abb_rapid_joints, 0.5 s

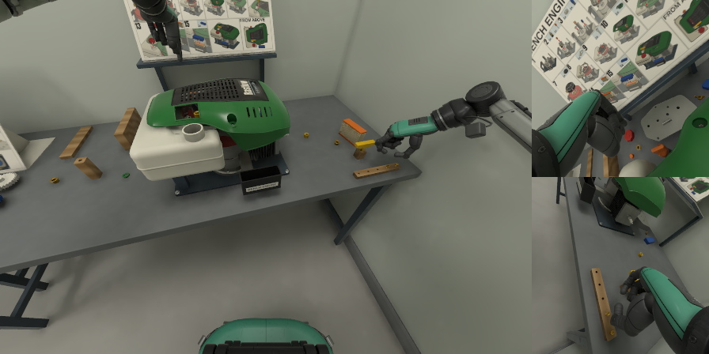R joints 75 55 -50 58 102 -80 -66, 610 -391 67, -1 0 -100, 47 88 0, 9, tips 18 30 106, 18 64 108, 6 43 74, -10 40 66, -21 39 60. L joints 124 26 -104 51 73 -63 42, 779 250 292, 18 12 -98, -96 -22 -20, 0, tips 21 -44 80, 17 -48 125, 6 -43 74, -10 -40 66, -22 -39 60. Torso joints 166. Base. Head 0 35. Camera 185 0 444, 66 0 -75, 0 -100 0
T_ROB_R: MoveAbsJ [75.2,54.7,-50.4,58.2,101.9,-79.6,-66.5], vmax, fine, tool0;
T_ROB_R: g_MoveTo 8.8;
T_ROB_R: Set_thumb [17.6,29.9,106.3];
T_ROB_R: Set_index [17.8,64.0,107.5];
T_ROB_R: Set_middle [6.2,43.4,74.1];
T_ROB_R: Set_ring [-9.7,40.3,66.2];
T_ROB_R: Set_little [-21.3,39.0,59.8];
T_ROB_L: MoveAbsJ [123.8,26.3,-103.5,51.3,72.9,-62.5,41.9], vmax, fine, tool0;
T_ROB_L: g_MoveTo 0.0;
T_ROB_L: Set_thumb [21.3,-44.3,80.4];
T_ROB_L: Set_index [17.2,-47.8,124.5];
T_ROB_L: Set_middle [6.0,-43.4,74.2];
T_ROB_L: Set_ring [-10.2,-40.2,66.4];
T_ROB_L: Set_little [-22.1,-38.6,59.8];
Set_torso [166.0];
Set_base [0.0,0.0,0.0];
Set_head [0.1,35.5];

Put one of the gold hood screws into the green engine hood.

T_ROB_R: MoveAbsJ [75.1,54.1,-50.1,54.0,101.7,-80.3,-70.2], vmax, fine, tool0;
T_ROB_R: g_MoveTo 9.1;
T_ROB_R: Set_thumb [17.6,29.4,106.7];
T_ROB_R: Set_index [17.7,64.1,107.6];
T_ROB_R: Set_middle [6.2,43.4,74.3];
T_ROB_R: Set_ring [-9.8,40.3,65.5];
T_ROB_R: Set_little [-21.3,39.0,59.3];
T_ROB_L: Set_thumb [21.2,-43.6,80.3];
T_ROB_L: Set_index [17.0,-47.7,124.7];
T_ROB_L: Set_middle [6.0,-42.9,74.8];
T_ROB_L: Set_ring [-10.4,-40.2,66.0];
T_ROB_L: Set_little [-22.3,-38.3,59.4];
Set_base [-0.1,0.2,0.0];
